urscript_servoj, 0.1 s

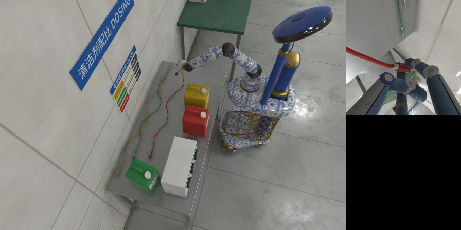R joints -23 37 -11 96 -63 43 112, 659 -19 993, 49 -59 -65, 41 -50 76, 23, tips 0 29 102, 14 4 150, -14 3 149. Torso joints 534. Base. Camera 168 1367 2559, 22 -48 -85, -95 -30 -8
servoj([-0.4055, 0.6381, -0.1955, 1.6735, -1.0942, 0.7547, 1.9545])
rq_move(214)
set_thumb([0.000, 0.029, 0.102])
set_index([0.014, 0.004, 0.150])
set_middle([-0.014, 0.003, 0.149])
set_torso([0.534])
set_base([0.000, 0.000, 0.0000])

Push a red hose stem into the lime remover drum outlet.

servoj([-0.5237, 0.5174, -0.2259, 1.8024, -1.2592, 0.7217, 2.0164])
rq_move(241)
set_index([-0.001, 0.001, 0.144])
set_middle([0.000, 0.000, 0.144])
set_base([0.000, 0.000, -0.0002])
